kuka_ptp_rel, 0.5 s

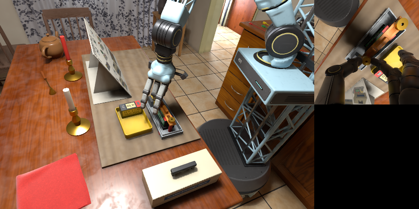R joints 25 37 46 122 -44 39 -5, 587 115 116, 0 0 -100, 55 83 0, 21, tips 0 -24 175, 30 96 176, 0 20 177, -30 95 176. Torso joints 469. Camera 681 741 648, -10 -72 -68, -100 7 7

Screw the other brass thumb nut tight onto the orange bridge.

PTP_REL {A1 -0.93, A2 0.70, A3 -1.19, A4 0.18, A5 -1.00, A6 -0.98, A7 0.85}
GRIP(6.2)
